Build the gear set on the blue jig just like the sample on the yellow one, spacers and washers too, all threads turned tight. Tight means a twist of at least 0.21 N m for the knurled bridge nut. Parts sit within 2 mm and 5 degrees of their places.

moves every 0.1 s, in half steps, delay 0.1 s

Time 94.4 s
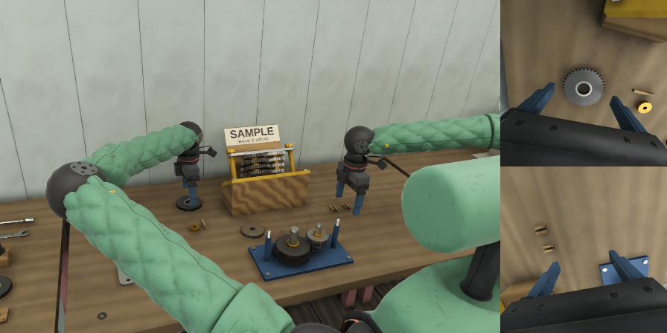C528 R579673518500600500534500406091e702596495 L453686538500600500534500406103e417610418

L501524497
L501516497
L501510497
hold
L499498498
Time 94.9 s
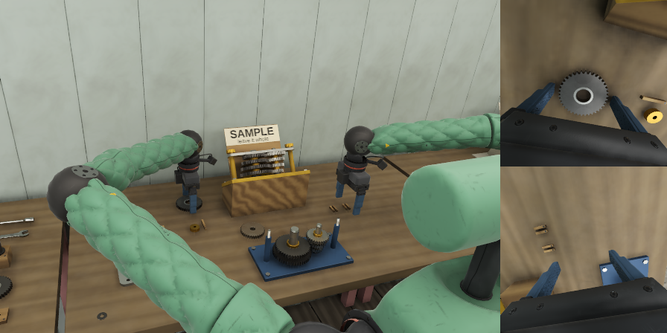C528 R579673518500600500534500406091e702596495 L454692538500600500534500406103e417612418

L499496498500500500460
L499496498500500500460
L501496497500500500460
L502496499500500500460
L502496499500500500490
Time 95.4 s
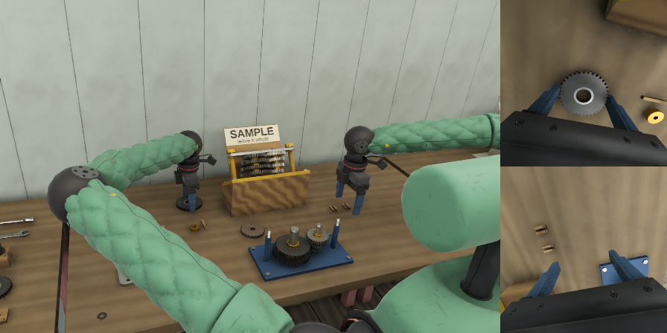C528 R579673518500600500534500406091e702596495 L453692538500600500534500406084e417612419

L501496497500500500490
L501494497500500500490
L503480494
L507460487
L521436466e499472485
L534424445
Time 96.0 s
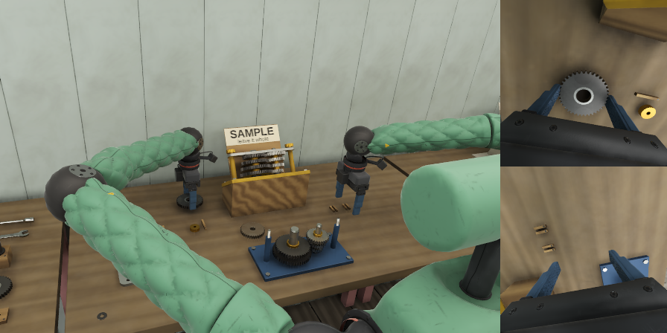C528 R579673518500600500534500406091e702596495 L454688536500600500534500406084e416610417

L548426429
L557438424500500500500e487476468
L566448419e490474469
L569454422e494478476
L574458422e497482481
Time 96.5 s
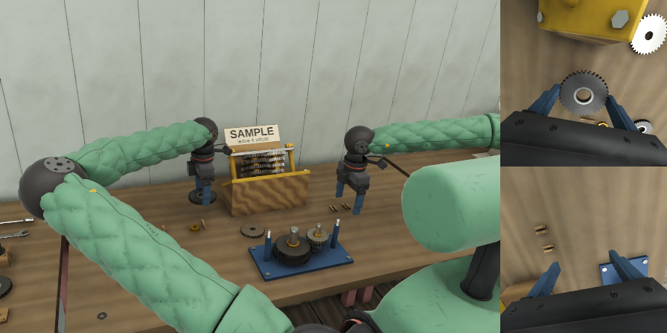C528 R579673518500600500534500406091e702596495 L468672518500600500534501406084e412601406

L579460424e500480487
L581462427e503480494
L585466430e507480501
L587470433e510482506
L590472436e516480514
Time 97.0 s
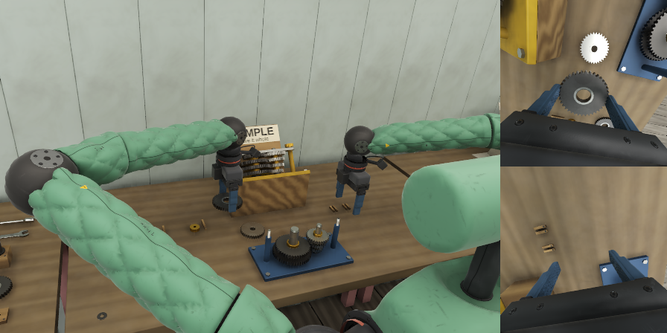C528 R579673518500600500534500406091e702596495 L491663497500600500534500406084e411593399

L592472439e520476521
L598474441e524474528
L600480444e531474536
L601484448e536476542
L596488455e539478547
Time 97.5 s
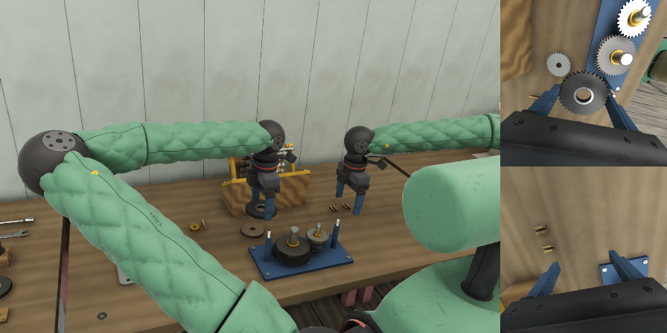C528 R579673518500600500534500406091e702596495 L513658483500600500534500406084e416586403

L586494465e539482547
R499498498 L573502472e536488546
L557508479e528496539
L534510487e518504529
L517510493e509510520
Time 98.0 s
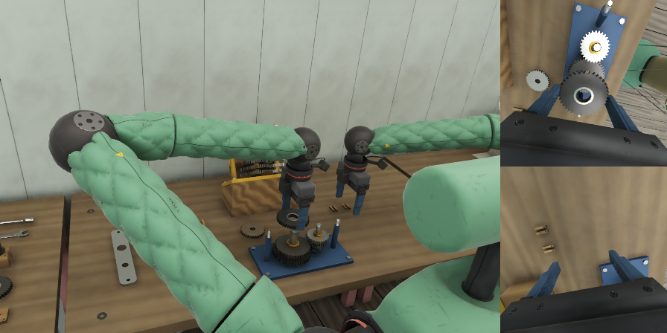C528 R580673518500600500534500406091e702596495 L533660475499600500534500406084e426580413

Le502510512
L501498497
hold
hold
L498506496
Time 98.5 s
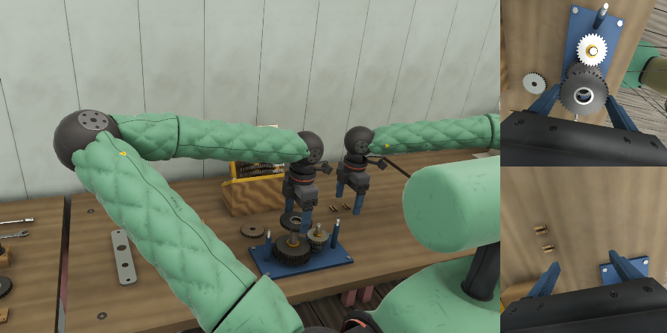C528 R580673518500600500534500406091e702596495 L534661475500600500534500406084e427581414

L498516496
L498520496
L499516498
L499514498
L498516496
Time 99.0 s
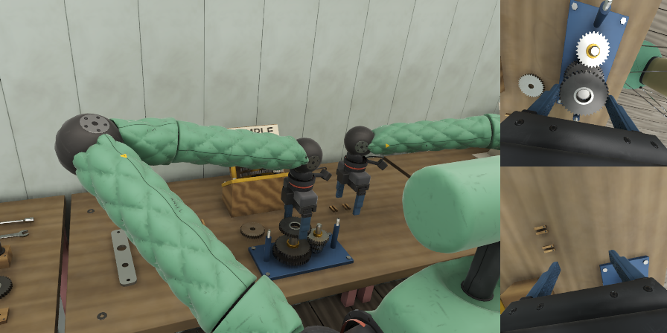C528 R579673518500600500534500406091e702596495 L534666475500600500534500406084e426583416

L498526496e499516512
L499534498e502520517
L499534498e502522517
L499528498e501522515
L498518496e499518512
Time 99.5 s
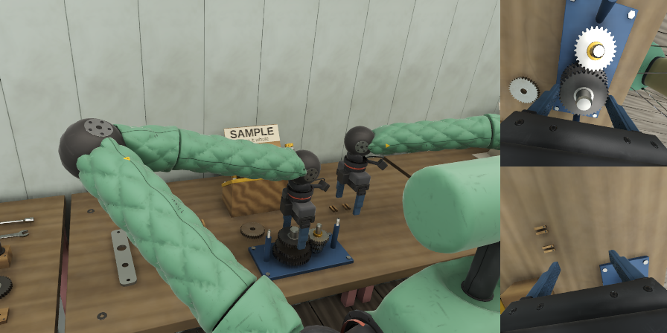C528 R580673518500600500534500406091e702596495 L534676475500600500534500406084e426587419

L498510496e500514509
Le498510505
hold
hold
L499502498500500500514
hold
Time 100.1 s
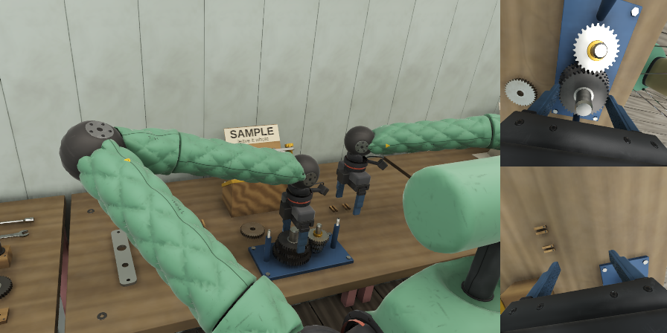C528 R580673518500600500534500406091e702596495 L534677475500600500534500406084e426588419

hold
hold
L497488495
L492470493
L469456489
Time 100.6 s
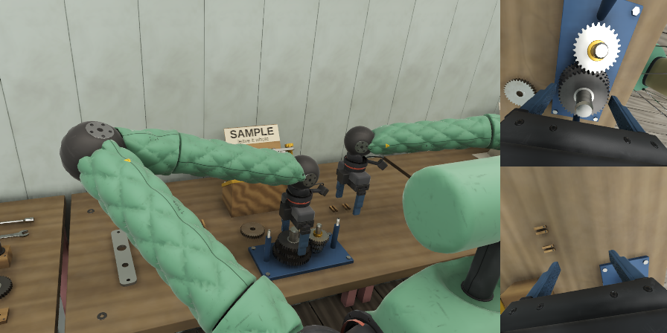C528 R579673518500600500534500406091e702596495 L534677475500600500534500406098e426588419

L440452482500498500500e462496441
L413458476500496500500e448502419
L399470477500496500500e442516413
L392482481500494500500e442530413
L389490487500494500500e446536416
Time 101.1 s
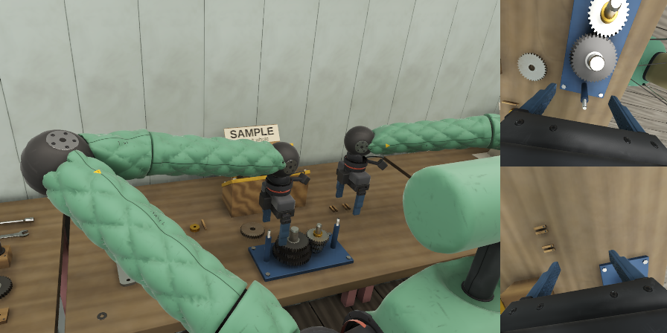C528 R579673518500600500534500406091e702596495 L514667471500600500536500407098e412589396

L388496494500494500500e452538419
L390502498501494502500e460540429
L386506504501492502460e466540437
L389506509501492502460e473534446
L392510515498494501460e477536458
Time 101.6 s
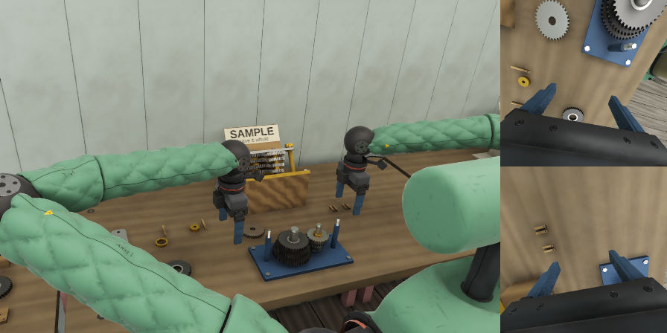C528 R579673518500600500534500406091e702596495 L484668471501600500542500409097e400598375

L392512519498494501465e481534465
L393516525501494502500e486528474
L397520528501494502500e490526485
L405524530501494502500e494522497
L413526533501494502500
